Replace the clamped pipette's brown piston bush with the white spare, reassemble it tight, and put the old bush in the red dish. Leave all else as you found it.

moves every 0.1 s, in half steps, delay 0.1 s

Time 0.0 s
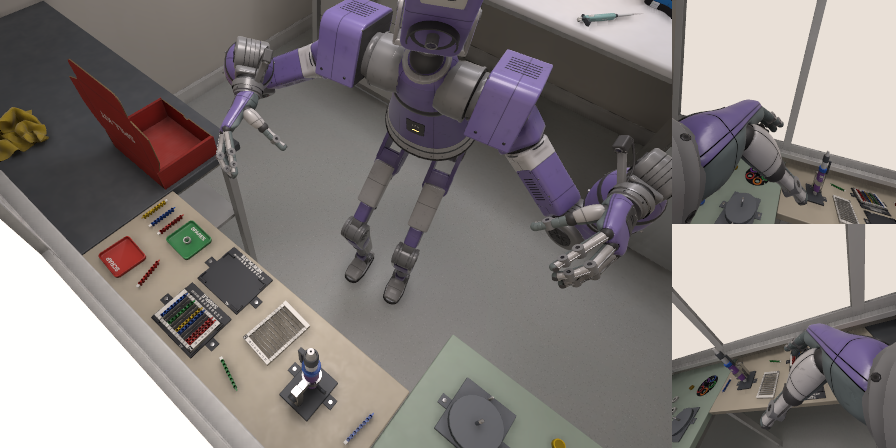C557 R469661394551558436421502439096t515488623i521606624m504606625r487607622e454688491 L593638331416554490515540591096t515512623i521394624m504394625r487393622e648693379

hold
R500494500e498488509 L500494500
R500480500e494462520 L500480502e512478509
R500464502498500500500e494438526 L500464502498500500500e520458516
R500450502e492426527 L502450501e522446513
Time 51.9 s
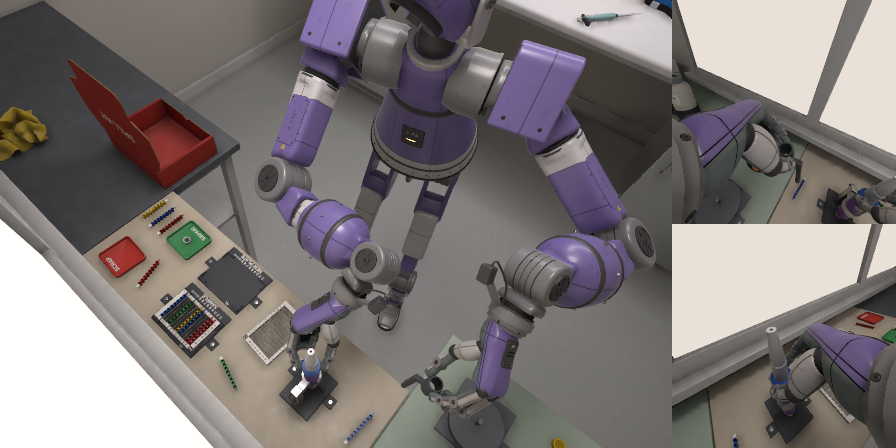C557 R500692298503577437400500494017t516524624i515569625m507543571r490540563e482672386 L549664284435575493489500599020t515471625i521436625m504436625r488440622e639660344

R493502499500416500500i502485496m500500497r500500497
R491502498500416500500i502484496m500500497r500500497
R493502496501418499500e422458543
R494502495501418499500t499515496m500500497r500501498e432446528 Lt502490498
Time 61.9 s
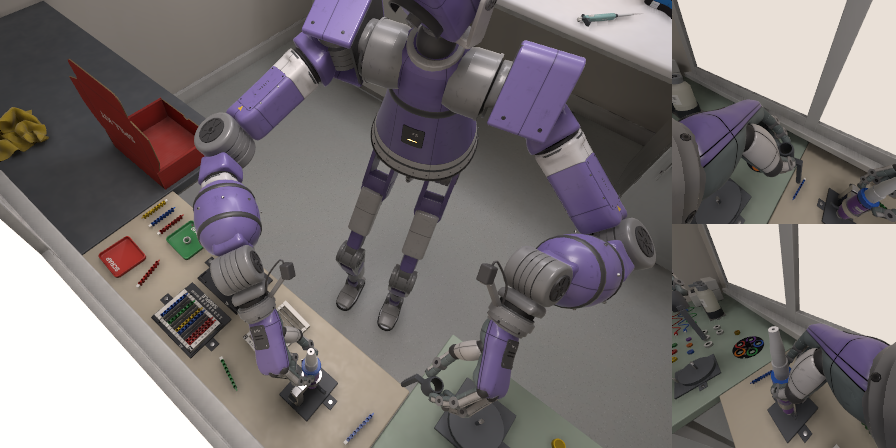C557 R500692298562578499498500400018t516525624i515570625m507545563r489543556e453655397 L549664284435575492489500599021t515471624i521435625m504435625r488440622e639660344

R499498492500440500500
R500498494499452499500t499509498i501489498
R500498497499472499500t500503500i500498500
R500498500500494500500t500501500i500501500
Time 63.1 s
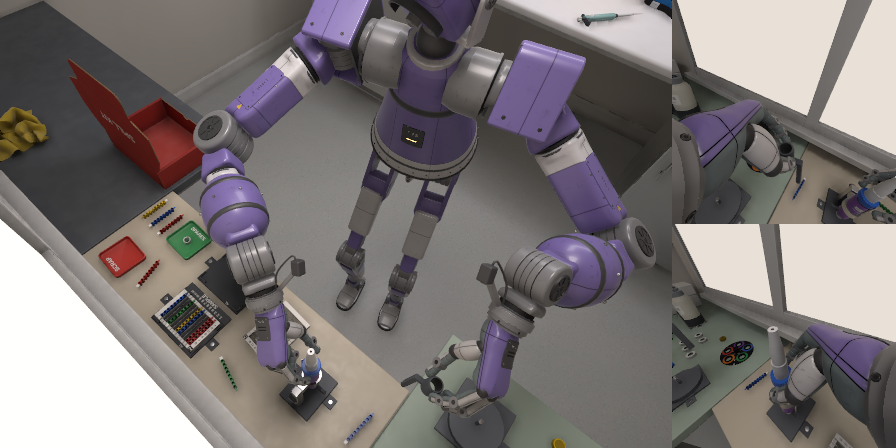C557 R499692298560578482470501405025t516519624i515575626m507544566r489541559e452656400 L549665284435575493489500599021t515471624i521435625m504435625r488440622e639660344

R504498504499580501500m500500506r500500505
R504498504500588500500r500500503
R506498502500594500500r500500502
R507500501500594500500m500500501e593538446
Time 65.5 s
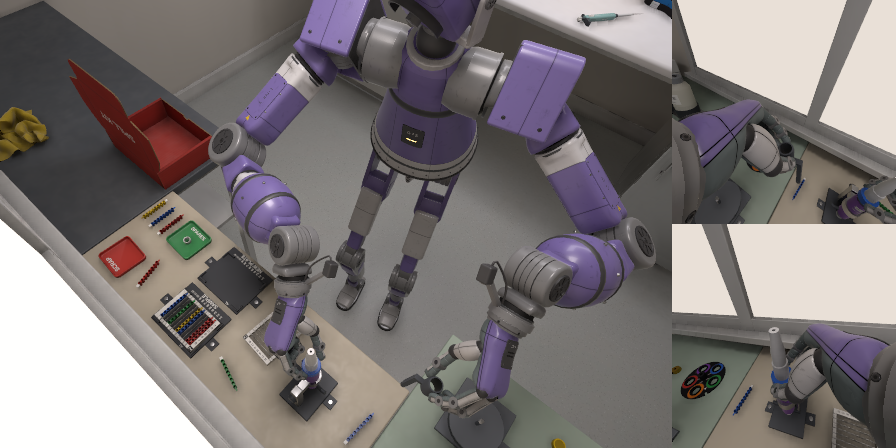C557 R500692298550578464441500419017t516525624i515570625m507543564r490541557e457666402 L549665284435575493489500599021t515471624i521435625m504435625r488440622e639660344

R494500495500432497500i503482496m500501499r500501499
R495500493500438500500
R495500490500436500500
R497500492500434500500
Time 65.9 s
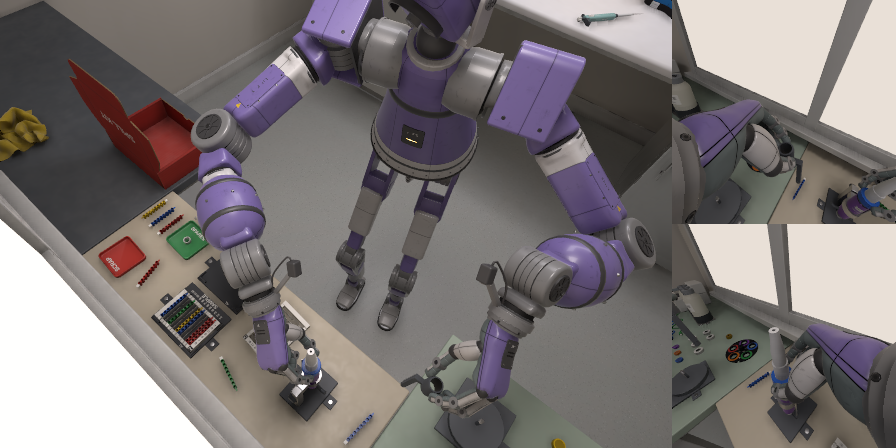C557 R500692298562578492487500401017t516525624i516570625m507544563r490542556e451654399 L549665284435575492489500599021t515471624i521435625m504435625r488440622e639660344

R498498490499434499500
R499500492499442499500
R501498496500456500500t499509498i500490498
R501498499500474500500t500502500i500499500
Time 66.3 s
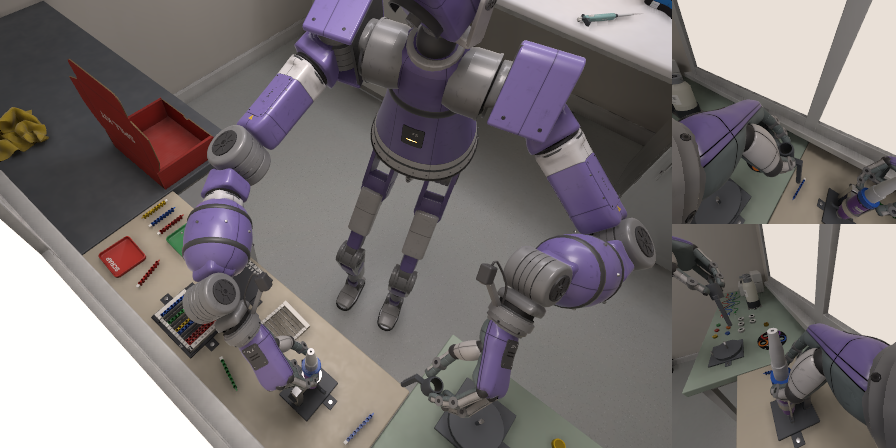C557 R499692297560578519531500405018t516524624i516569625m507544563r490542556e462652386 L549664284435575492489500599021t515471624i521435625m504435625r488440622e639660344

R501500499500488500500t500500499i500501500
R500500500t500499500i501502500
Rt500499500i501502500
Rt500498500i501502500
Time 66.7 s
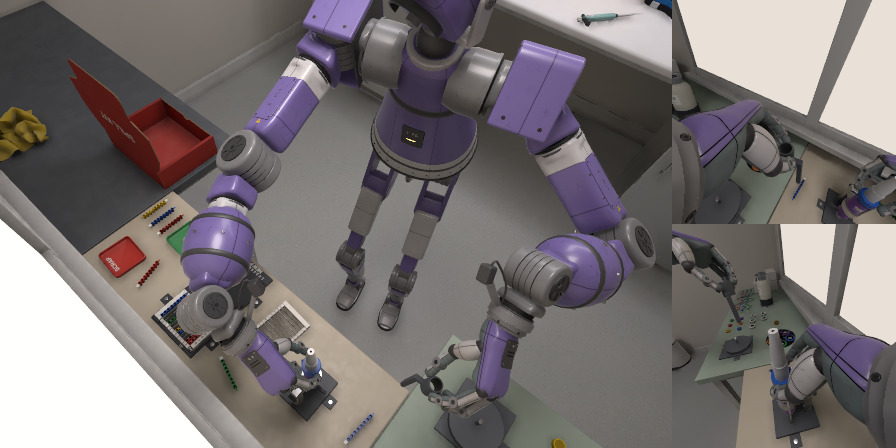C557 R499692297558578524539500408021t516523624i516572626m507544563r490542556e468649380 L549664284435575492489500599021t515471624i521435625m504435625r488440622e639660344

Rt500497500i500504500 Lt501494499m501503499
Rt500496500i500502500m500500502r500499502
R500500500500508500500i499501500m500499506r500499505
R499502501500530500500t499498500m500500506r500498506
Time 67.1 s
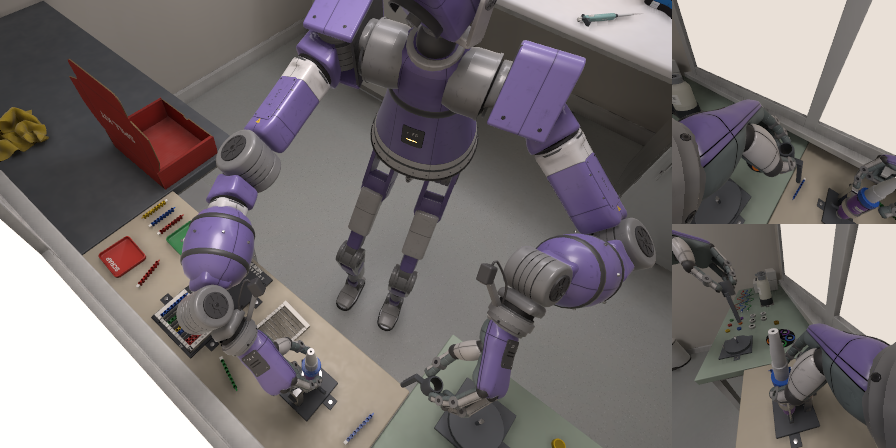C557 R499691297558578524538500408026t516519624i516575626m507544564r490542557e468649380 L549664284435575492489500599021t516471625i521435625m505436625r488440622e639660344

R498502506501550501500m499500506r500499506
R496500510500560500500m499500505r500499505 Lt501492498m500502499
R499500510499562499500m500500504
R505502510500564497500r500500502e462508555 Li499506498
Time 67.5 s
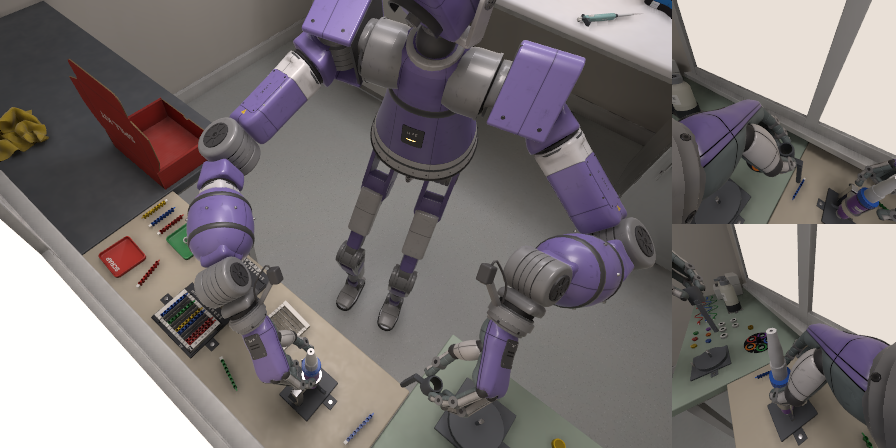C557 R499692298562578502503500400026t515518624i516575626m506544572r490540564e456653392 L549664284435575493489500599021t516471625i521435625m505436625r488440622e639660344

R506498508500562497500e480516541 Lt501492498
R506498505499562499500m500500501 Lt501491498
R504500504500566500500
R506500505500578500500
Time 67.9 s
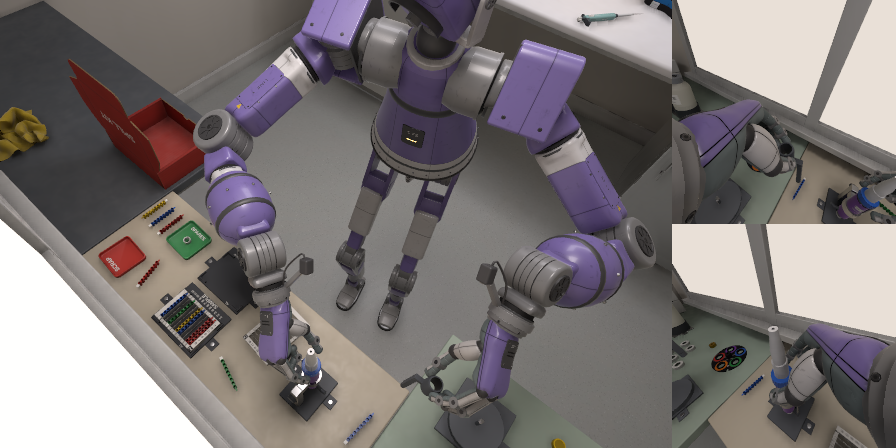C557 R500692298557578474458500409026t515518624i516575626m506544574r490540566e451657402 L549665284435575493489500599020t516471625i521436625m504436625r488440622e639660344

R504498504500588500500
R506498502500594500500e577556461
R506498502499594501500
R509502502500596500500e599518430
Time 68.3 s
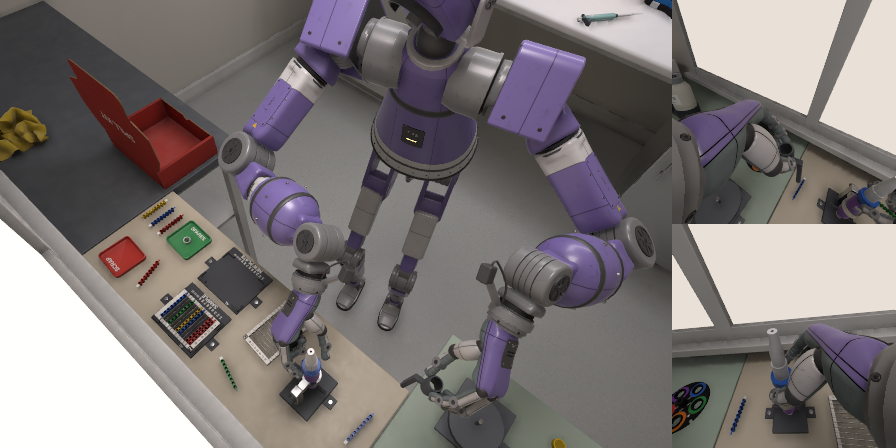C557 R500691298527577443409500458026t515518624i516575626m506544574r490540566e467671396 L549665284435575493489500599020t516471625i521436625m504436625r488440622e639660344

R510502501501596501500e608500422
R511500499501594501500e618488420
R513502501501586501500t500505500i500494500e610474426
R510496498501574501500e619484447
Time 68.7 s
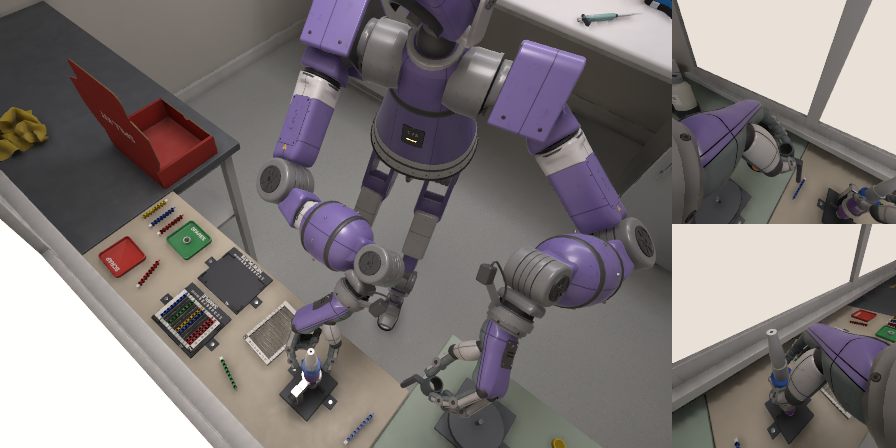C557 R500692298491577437401501516026t515518624i516575626m506544574r490540566e483671385 L549665284435575493489500599020t516471625i521436625m504436625r488440622e639660344

R506498500501552501500t500505500i500494500e613504477
R504506504504528501500t500504500i500498500
R502504504503502500500t500501500i500496499
R497502503501476499500t500506499i500490498m500500499r500500499e458510514
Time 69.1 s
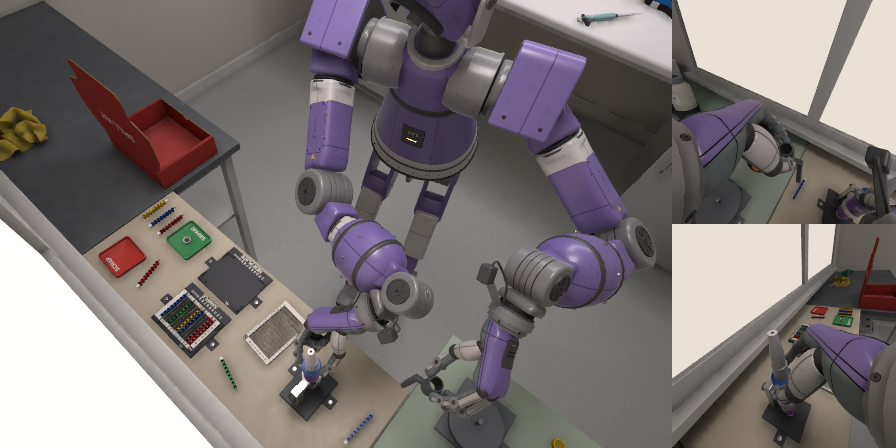C557 R500691298471577444411500546020t515523625i516571626m506544574r490540566e503669378 L549664284435575492489500599020t516471625i521436625m504436625r488440622e639660344

R495504503500452500500t500512497i501485496m500500497r500500497
R493502502501434501500t500515496i502483495
R493502502501422501500t500517496i502483496m500500497r500500497e399524557
R493500502500418500500m500500497r500500497
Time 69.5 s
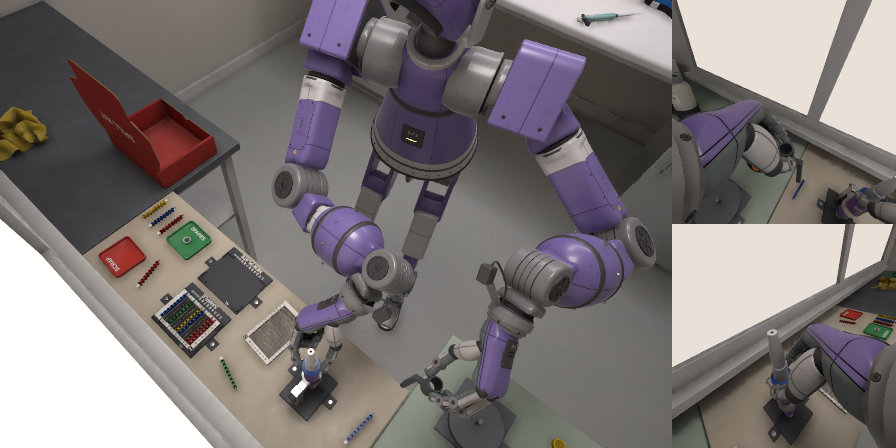C557 R500691298498578437400499502018t516524624i515569625m507544571r490540563e485674387 L549665284435575493489500599020t516471625i521436625m504436625r488440622e639660344

R492500501501418499500i502483496m500500497e398498562
R491502498501418499500i503482495m500500497r500500497
R493502496500418500500e408472553
R493502496500418500500t499514496i502483495m500500497r500501497e418460542
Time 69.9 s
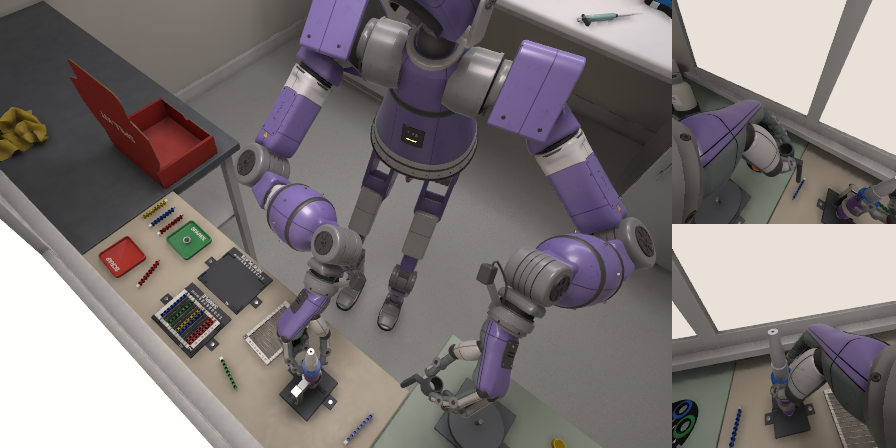C557 R500691298534578447416499445017t516524624i515569626m507544567r490540559e465672399 L549665284435575493489500599020t516471625i521436625m504436625r488440622e639660344

R494502495501420499500e431450527
R495502493501420499500t499514496i502482495m500500497r500501498
R495502493501422499500
R495502493501430499500
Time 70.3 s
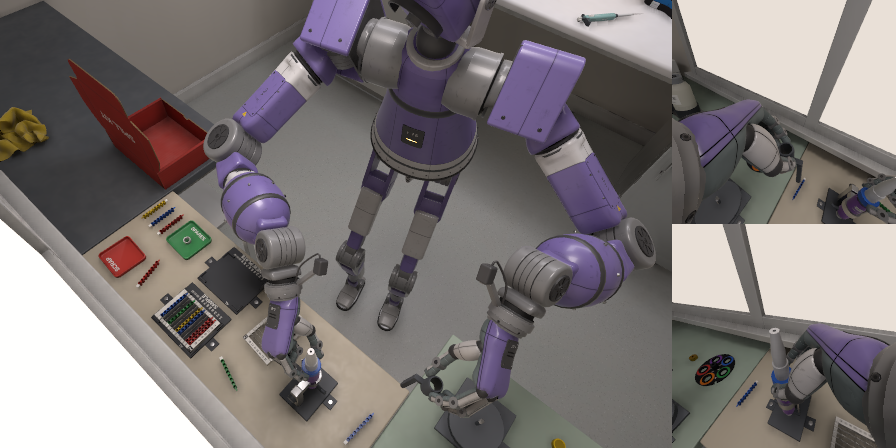C557 R500692298557578474459500409017t516525624i514570626m507544564r490542556e453660402 L549664284435575492489500599020t516471625i521436625m504436625r488440622e639660344

R495502493501434499500t499513497i503481495m500501498r500502499
R497500492501434499500
R498500490501432499500
R499500492500434500500
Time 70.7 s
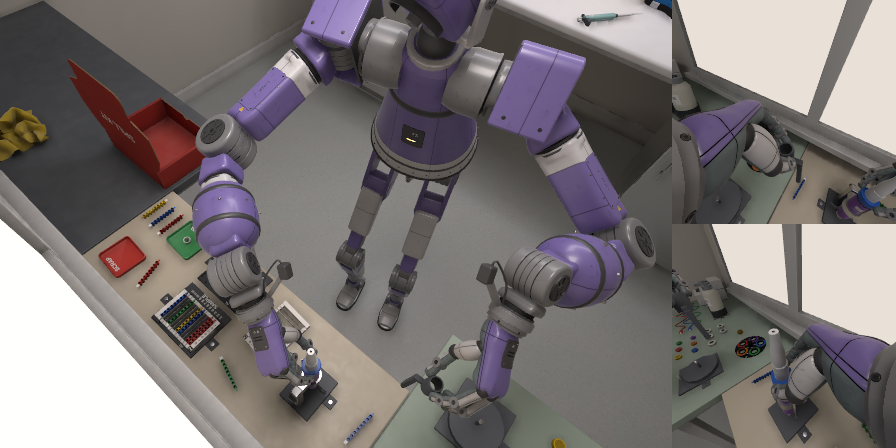C557 R499691298563578501501501400018t516525624i515570625m507545562r490543556e454655396 L549664284435575492489500599020t516471625i521436625m504436625r488440622e639660344

R501500493499442499500
R501500496499458499500t499508498i501491498
R501500499500478500500t500501500i500501500
R499500501500504503500t500499500
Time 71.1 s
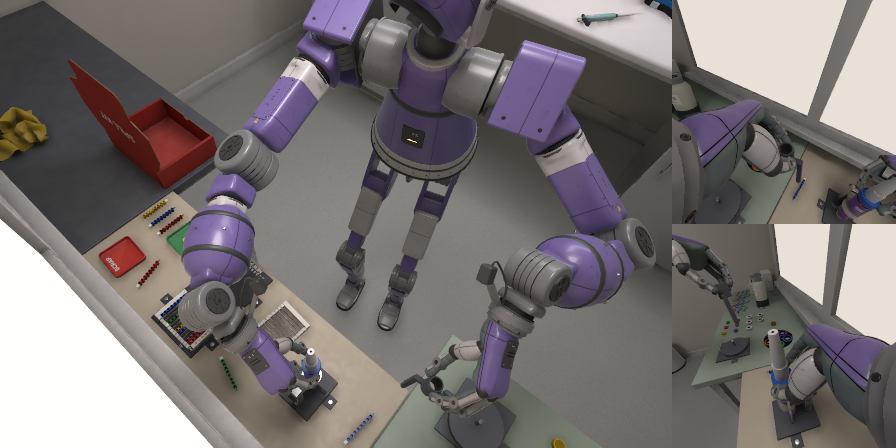C557 R500691297559577523537500407019t515524624i515569625m507545562r490543555e466651382 L549664284435575492489500599020t516471625i521436625m504436625r488440622e639660344

R497502503500532503500t500499500i500502500
R495502506500552500500t500499500i500502500
R498500509500562500500t500498500i500503500
R502500510500566500500t500497500i500503500
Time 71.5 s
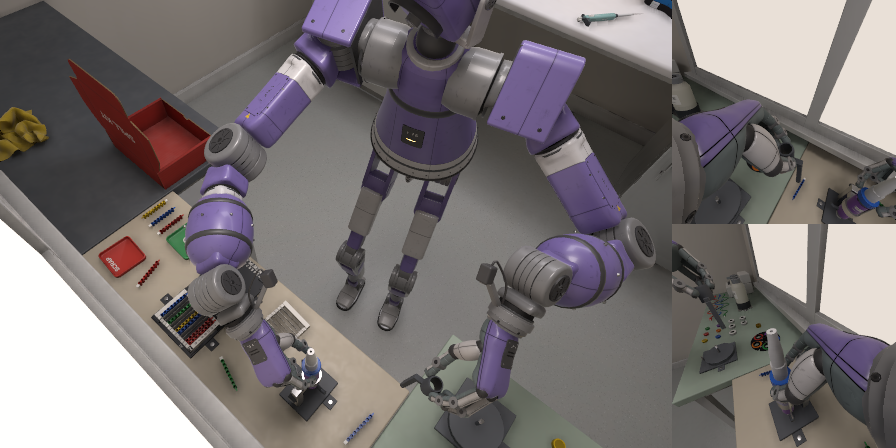C557 R499692297562578508511501401022t515522624i515572626m507545562r490543555e460654389 L549664284435575493489500599020t516471625i521436625m504436625r488440622e639660344

R506500508498566499500i500503500m500500501r500499501e466514553
R506500508500566497500m500499506r500498505e488528540
R505498507499568499500t500499500m500499508r500497506
R504498504500574500500m500498508r500498507
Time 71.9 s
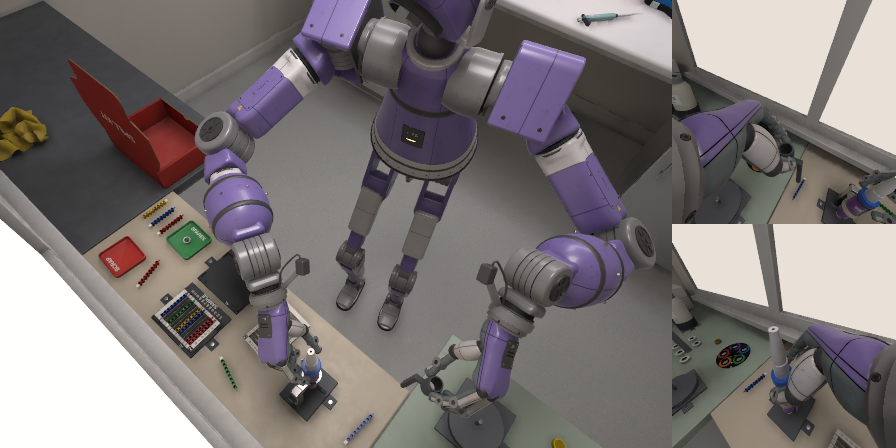C557 R500692298559578478464501407026t515519624i514576626m507544566r490542559e452658401 L549664284435575492489500599020t516471625i521436625m504436625r488440622e639660344

R506500505500584500500m500500506r500499505
R506498502499590501500r500500504
R506498502499596501500e588550455
R509500502500596500500e597528436
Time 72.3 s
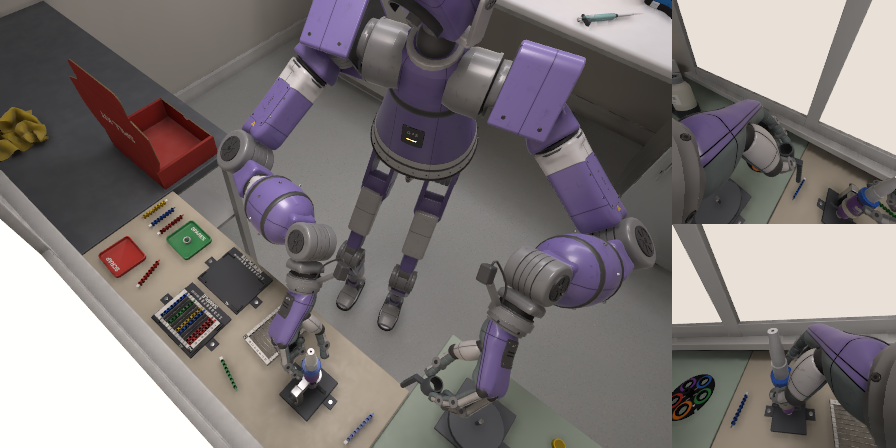C557 R500691298531578445413500451026t515519624i515576626m507544573r490540565e466671398 L549664284435575492489500599020t516471625i521436625m504436625r488440622e639660344

R510502501500594500500m500500501e603508426
R511502499501596501500e617496422
R511502499501594501500t500502500i501497500e617478422
R511500499501580501500t500505500i501494500e604468434
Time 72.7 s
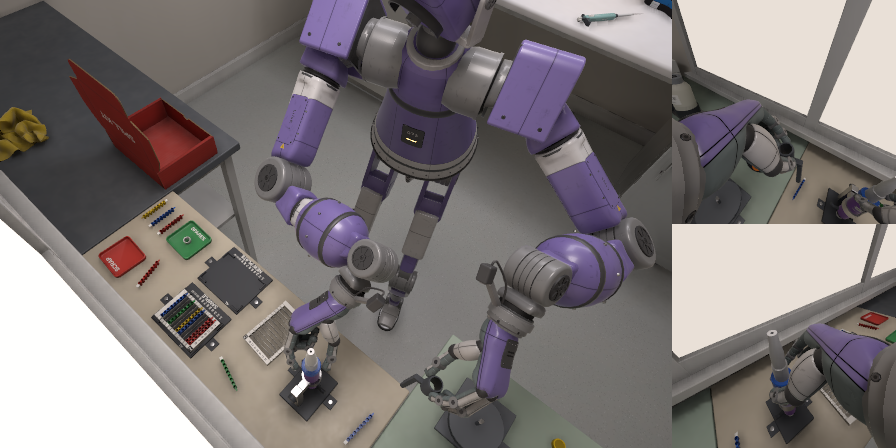C557 R500691298496577437400501508026t515519624i515576626m507544574r490540566e482672387 L549664284435575492489500599020t516471625i521436625m504436625r488440622e639660344

R508498499501564501500i500494500e612486460
R504500501501538501500t500504500i500495500e590502486
R504504504503516500500t499500500i500499500
R499502501501488501500t500504499i501494498m500500499e482506505
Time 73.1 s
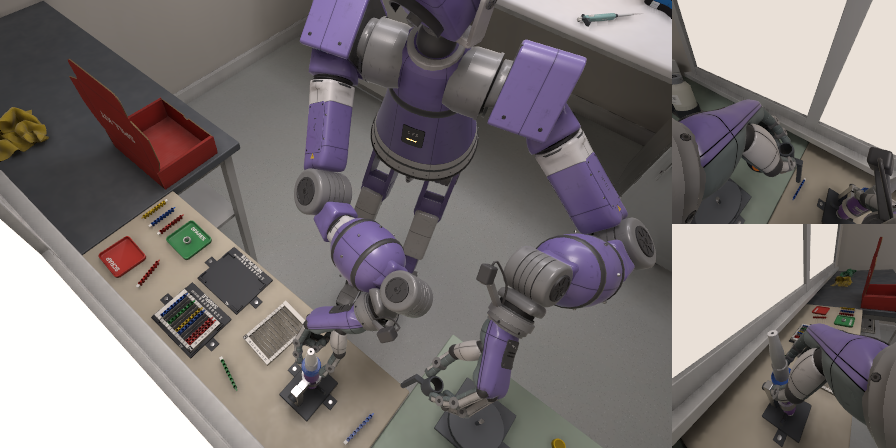C557 R501691298472577443411500545020t515523624i515571626m507544574r490540566e503669378 L549664284435575492489500599020t516471625i521436625m504436625r488440622e639660344

R496500502500464500500t500510498i501488497m500500497r500500497e432510517
R493500502500442500500t501515497i502483496e400512532
R493500502501426499500i502485497m500500497r500500497
R492502503503420500500t501514497i502486497m500500497r500500497e389512559
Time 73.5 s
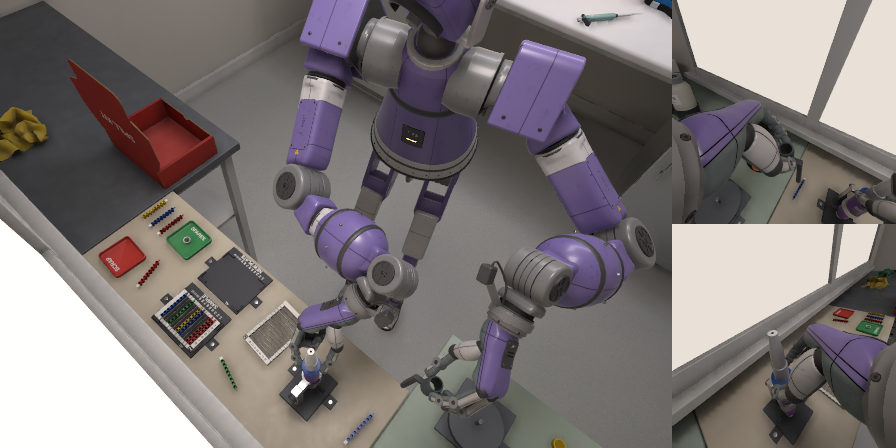C557 R500691298490577437401500516018t515524624i515569625m507544571r490540563e492671382 L549664284435575493489500599020t516471625i521436625m504436625r488440622e639660344

R492502501500420500500m500500497e401506564
R491500498500418500500t500515496i501484496m500500497r500500497
R491500498500420500500m500500497r500501497
R493502496501418499500i502484496m500500497
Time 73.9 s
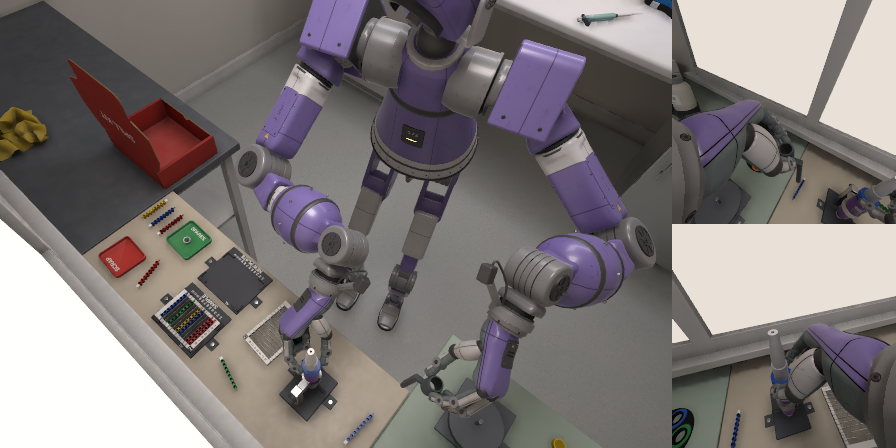C557 R500691298529578445412499453017t516525624i515570625m507544567r490541559e466671398 L549664284435575493489500599020t516471625i521436625m504436625r488440622e639660344

R494502495501416499500e424456537
R494502495501418499500t499513497m500500497r500501498e436444521
R495502493501422499500e452440503
R495502493500428497500
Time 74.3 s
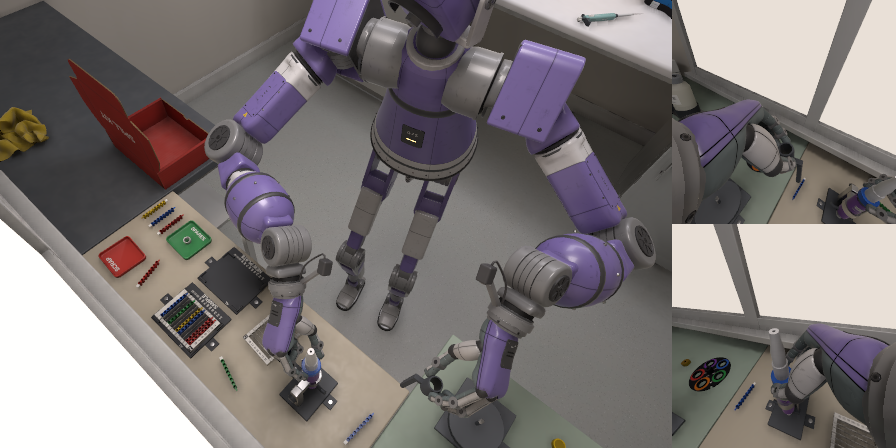C557 R500691298553578467448500415017t516525624i515571626m507544564r490542557e455664403 L549664284435575492489500599020t516471625i521436625m504436625r488440622e639660344

R495502493500432497500m500501499r500501499
R497500492500434500500
R498500490500434500500
R499500492501432499500
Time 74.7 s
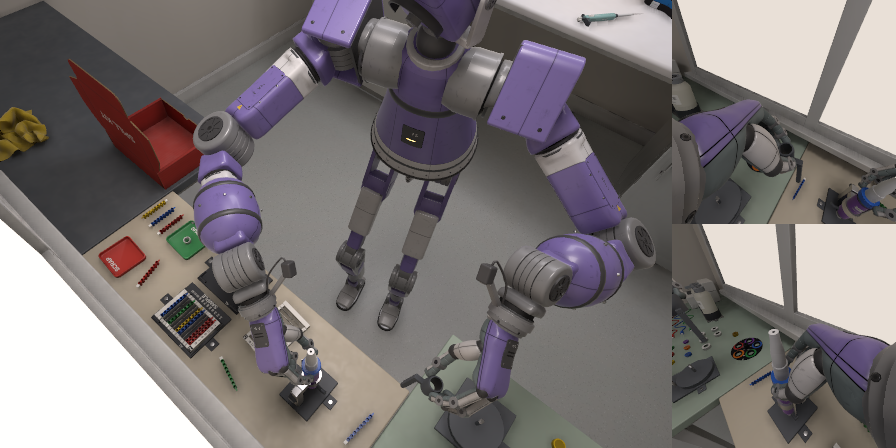C557 R499691298562578501501500400018t516525624i515570625m507545563r490543556e455654395 L549664284435575492489500599020t516471625i521436625m504436625r488440622e639660344

R501500493500438500500 Lt500491498m500501500
R502500494499448499500t500510498i502488497
R503500497499468499500t500504499i501496499
R501500499499486501500t501500500i500501500
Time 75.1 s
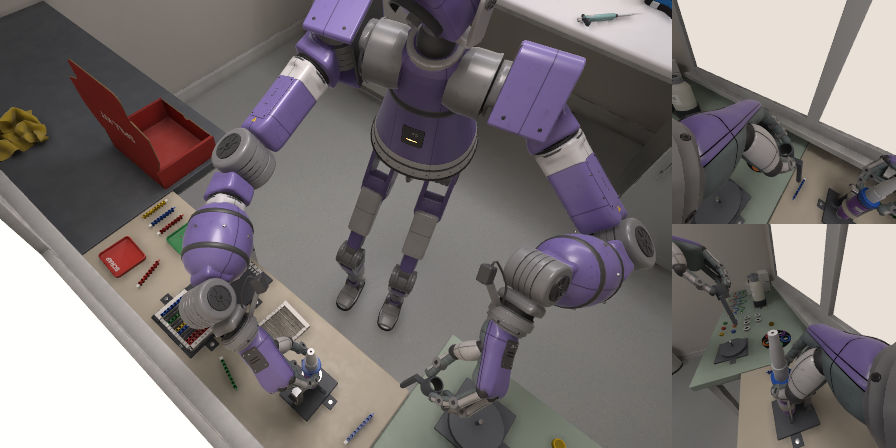C557 R500691297559577523536500407019t515524624i516570625m507545563r490543556e467650381 L549665284435575492489500599021t515471624i521435625m504435625r488440622e639660344

Rt500499500i499502500
R500500500t500499500i500502500
Rt500498500i500502500
Rt500496500i500504500
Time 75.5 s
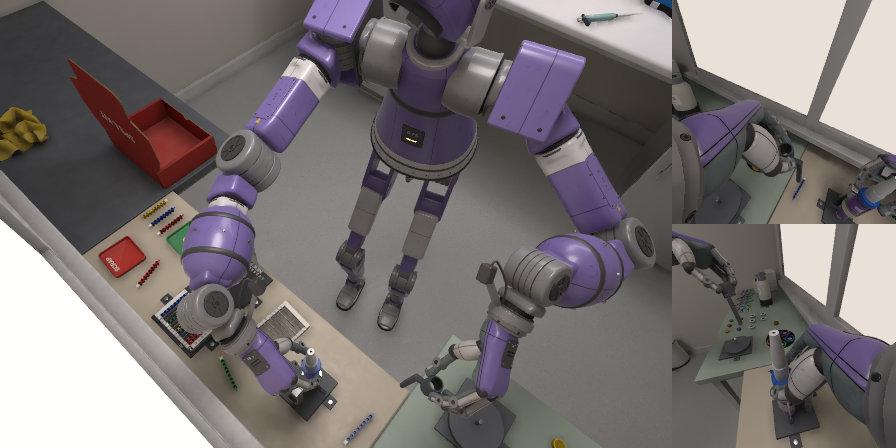C557 R500691297558578524538500408021t516522624i515572625m507545563r490543556e468649380 L549664284435575492489500599021t515471624i521435625m504435625r488440622e639660344

Ri500503500
R499500501500502500500m500499504r500498504
R497502503501522501500m500499506r500499505
R497502503501544501500m500500506r500499505
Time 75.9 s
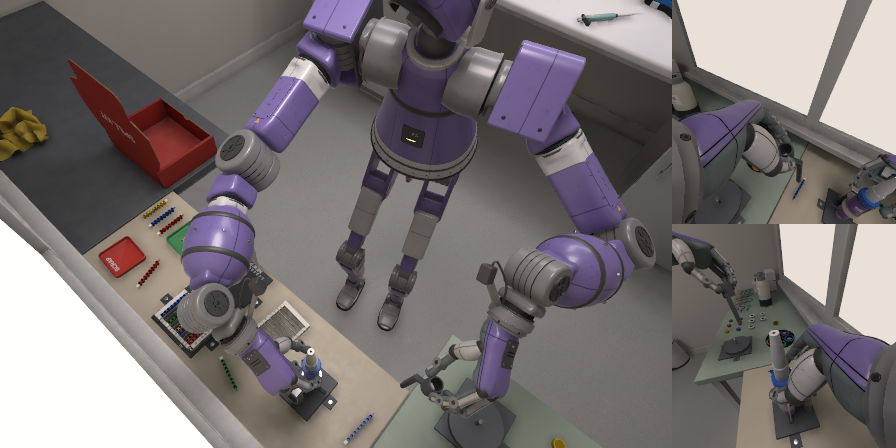C557 R499691297559578520532500405026t516519624i515576625m507544566r490542559e465651383 L549665284435575493489500599021t515471624i521435625m504435625r488440622e639660344

R496502507500558500500m499500506r500499506
R499500510499564499500m499500505
R504500511500564497500t499500500m500500504r500499504
R506498508500562497500e474514544
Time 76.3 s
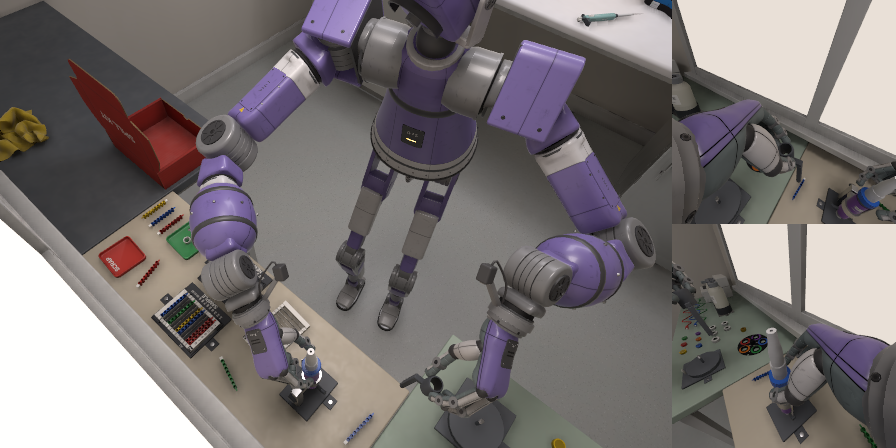C557 R499692298562578497494500400026t516519624i515576625m506544572r490540565e454654395 L549664284435575493489500599021t515471624i521435625m504435625r488440622e639660344

R506500505499564499500e495530533
R506500505500568500500
R504498504500578500500 Lt502491498
R504500504500586500500
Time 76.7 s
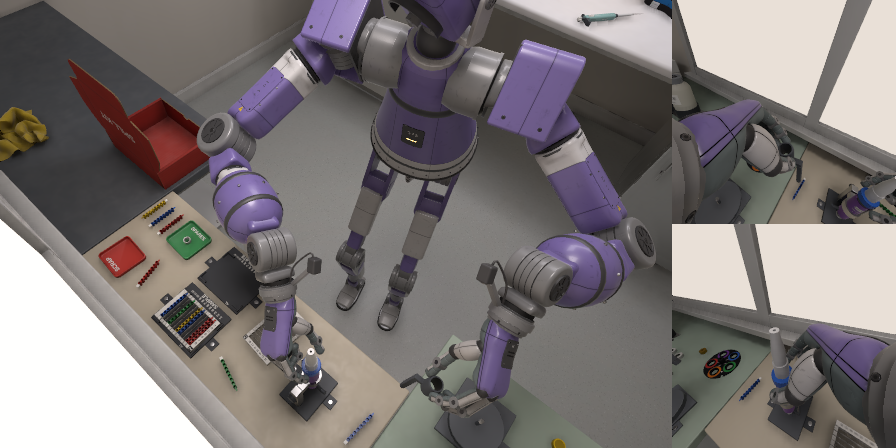C557 R500691298554578469449500414026t515519624i515576625m507544574r490540566e452659402 L549664284435575492489500599021t515471624i521435625m504435625r488440622e639660344

R506498502499592499500
R506498502499594501500e589544448
R509500502501596501500e596520430
R510502501501596501500e606504423
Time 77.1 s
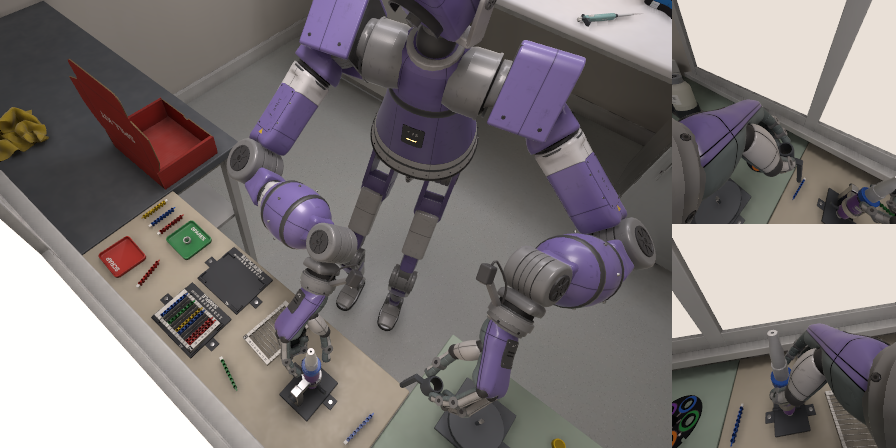C557 R500691298524577441407500462026t515519624i515576625m507544574r490540566e466671397 L549665284435575492489500599021t515471625i521435625m504435625r488440622e639660344

R511500499501596501500e620492422
R513502501501590501500t500504500i500496500e613474426
R511498499501578501500t500505500i500495500e614478443
R506498500501556501500t500505500i500495500e614500473
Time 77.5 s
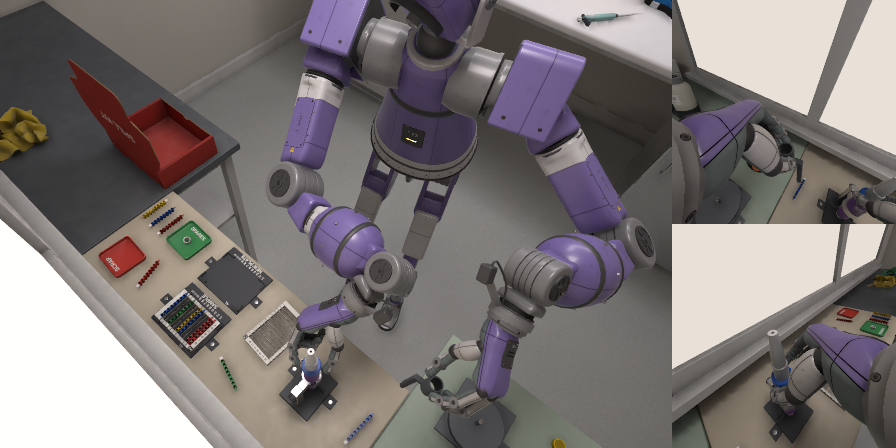C557 R500691298483577439404501527023t515520624i515574625m507544574r490540566e489670382 L549664284435575492489500599021t515471625i521435625m504435625r488440622e639660344

R504504501503530500500t500504500i500495500
R502504504501508501500t500502500i500497500
R497502503501482501500t501507498i501491498m500500499r500500498e469510510
R496502502500458500500t501513496i501486496m500500497r500500497
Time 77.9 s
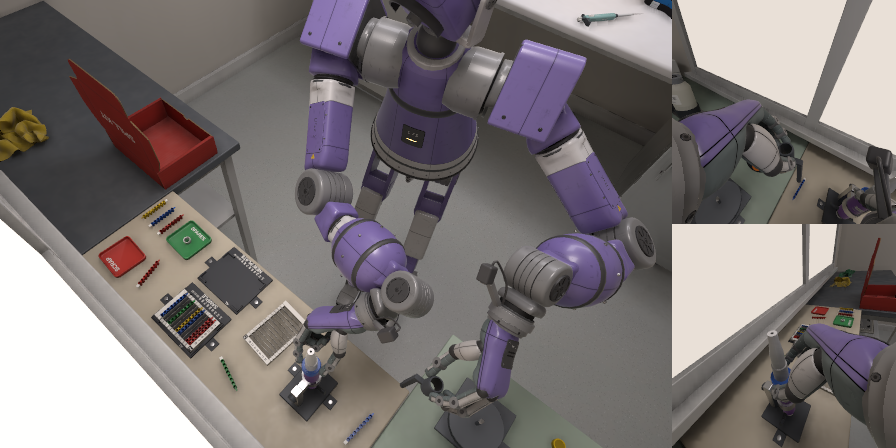C557 R501691298472577443410500544019t515523625i515571626m507544574r490540566e503669378 L549664284435575492489500599021t515471625i521435625m504435625r488440622e639660344

R493500502500436500500t501515496i502485496r500500497
R492500503500424500500t500516496i502485496m500500497r500500497e397524556
R490500502500418500500m500500497r500500497e389512562
R492500501501418499500m500500497r500500497e395500562
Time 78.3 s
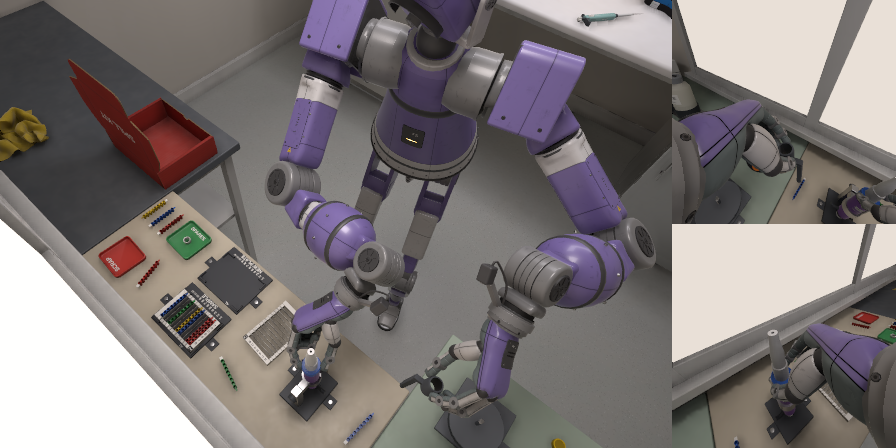C557 R500691298501577437400500497017t516524624i516570625m507544570r490540562e487675387 L549664284435575493489500599021t515471625i521435625m504435625r488440622e639660344

R491500498501418499500m500500497r500500497
R491500498500418500500
R493500496500420500500m500500497r500501497e418462545
R493500496501418499500e424448532
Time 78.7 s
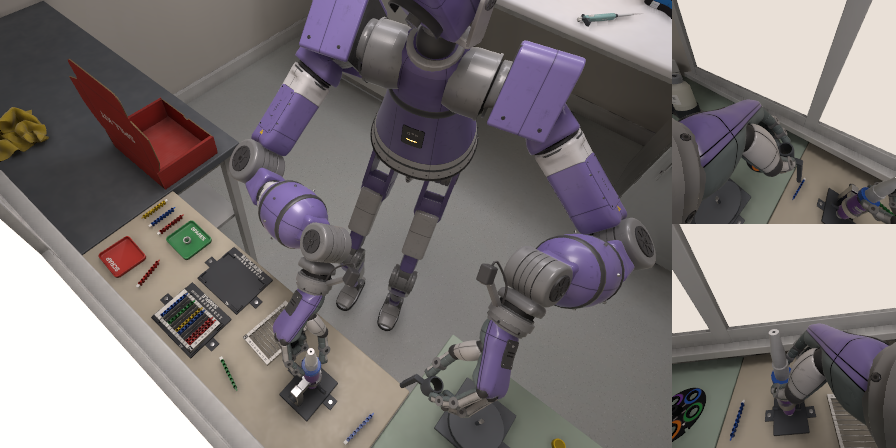C557 R500691298536578449419500442017t516525624i516570625m507544567r490540559e467673399 L549664284435575493489500599021t515471625i521435625m504435625r488440622e639660344

R494500495501418499500t499514497m500500497e437440517
R494502495501418499500m500501498r500501499
R493500493500424497500
R492500491500430497500
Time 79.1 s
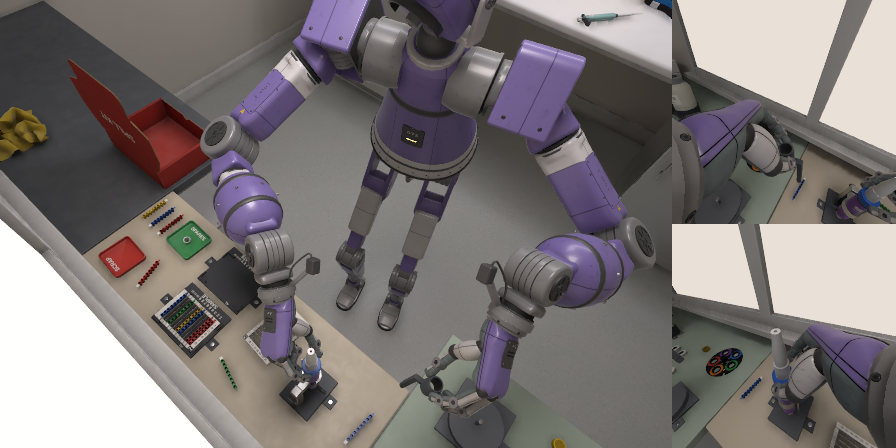C557 R500691298560578482471501404017t515526624i516571625m507545563r490542556e452658401 L549664284435575492489500599021t515471625i521435625m504435625r488440622e639660344

R494500489500432500500t500512497r500501499
R496498489500430500500
R498498490499434499500
R499500492499444499500
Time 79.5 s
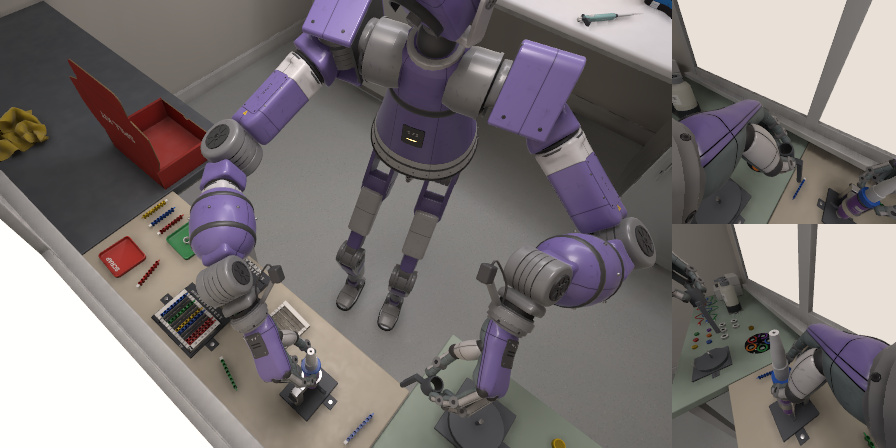C557 R500691298562578509514501401017t516525624i516570625m507545563r490543555e457655393 L549664284435575492489500599021t515471625i521435625m504435625r488440622e639660344

R501498496500458500500t500507499i501492499
R501498499500478500500t500501500i500501500
R501498499500492500500t500499500i500501500
Rt500499500i500502500
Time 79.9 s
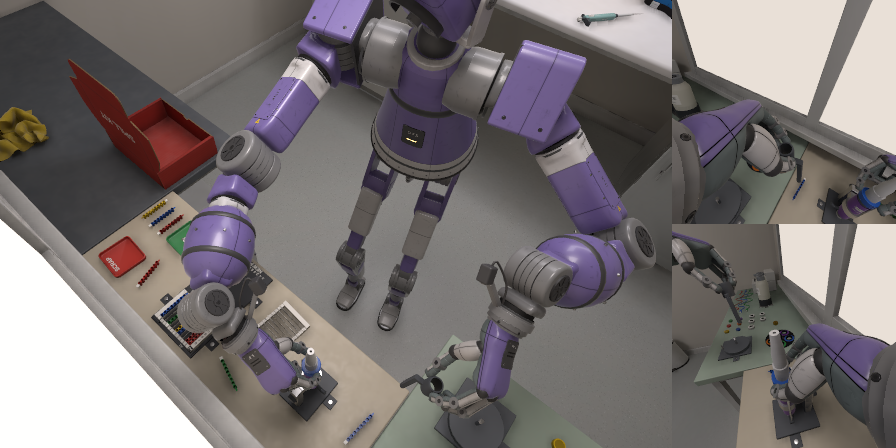C557 R500691297558578524538500407019t516524624i516571625m507545563r490543555e467650381 L549664284435575492489500599021t515471625i521435625m504435625r488440622e639660344

R500500500t500498500i500502500
Rt500498500i500502500
Rt500497500i500502500
Rt500497500m500499505r500498505
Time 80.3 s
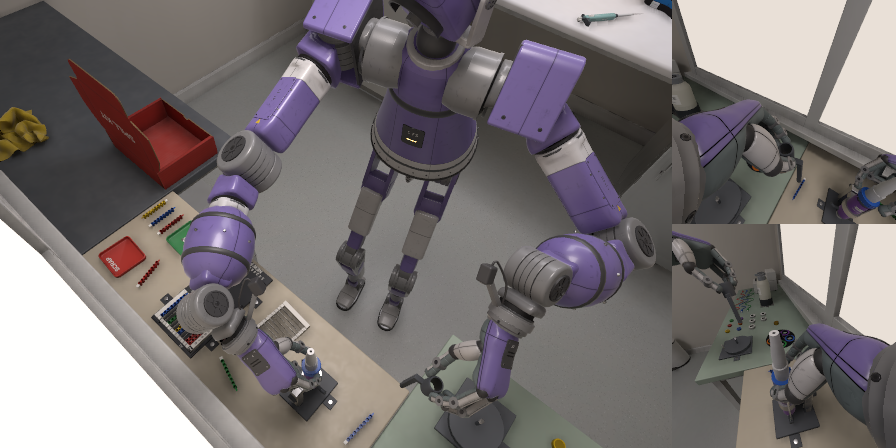C557 R500691297558578524538500408023t516521624i516574625m507545563r490543555e468650380 L549664284435575492489500599021t515471625i521435625m504435625r488440622e639660344

R499500499500504500500t500497500m500500506r500499506
R499498499501510499500i499501500m500500506r500500507
R496494502501524499500t499499500m500500506r500499506
R496488504500538500500m500499505
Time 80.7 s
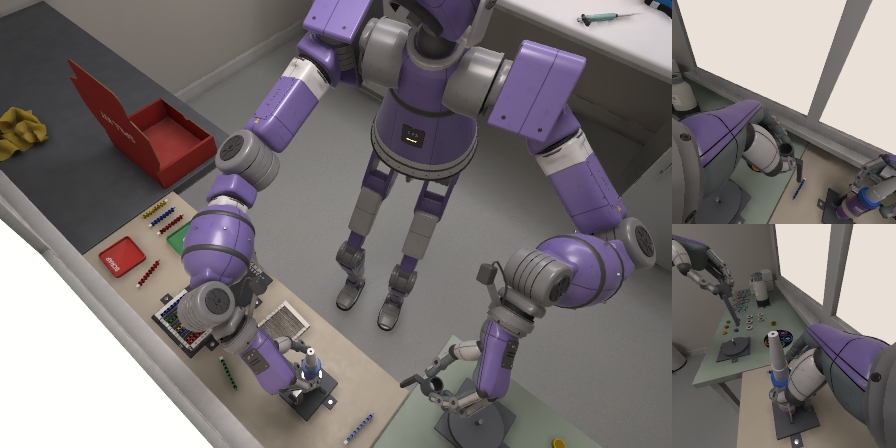C557 R499691297560577521533500406026t516519624i515575625m507545570r490542562e467651381 L549664284435575493489500599021t515471625i521435625m504435625r488440622e639660344

R496484507500552500500t500505500i500495500r500499503
R499478507501562499500
R502476510501568496500t500505500i500495500
R506476511498566496500e468510549
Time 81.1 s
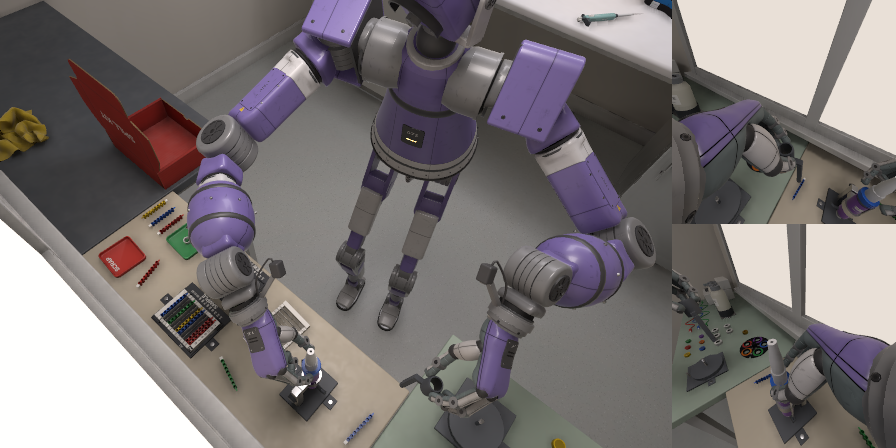C557 R499686298563577493487501401019t515523624i515571625m507544574r490540566e452653398 L549664284435575493489500599021t515471625i521435625m504435625r488440622e639660344

R508478509498566496500t500506499i501493499m500500499r500500498e491526532
R505480507500570497500t500501500i500498500m500500501r500499500e510536516
R504482504499572499500t500504499i500495499m499500500r500500499e524538503
R504490504497564497500t500499500i500502500m499500501r500500501e533538489
